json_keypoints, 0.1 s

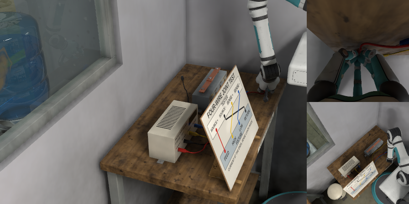R 321 -283 27, 17 -70 -69, 66 -44 60, 2, tips 0 -12 146, 15 1 147, 4 4 143, -6 7 145, -8 -4 144. Base. Camera -12 1611 1069, 38 -77 -51, -91 -42 -5
{"arm": {"points": [301.3, -198.9, 109.9, 314.0, -278.1, 19.9, 328.5, -287.8, 33.1], "thumb": [0.0, -12.5, 146.4], "index": [15.3, 0.9, 147.1], "middle": [3.6, 3.9, 143.0], "ring": [-6.3, 6.6, 145.2], "little": [-7.7, -4.2, 144.4]}, "base": [0.0, 0.0, 0.000]}

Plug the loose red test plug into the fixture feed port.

{"arm": {"points": [306.1, -201.6, 109.1, 312.4, -282.1, 19.8, 324.7, -292.2, 32.0], "thumb": [0.0, 2.0, 138.1], "index": [-7.7, 4.9, 132.1], "middle": [-5.4, -7.1, 133.0], "ring": [5.8, -8.3, 132.2], "little": [7.3, 2.8, 133.4]}}
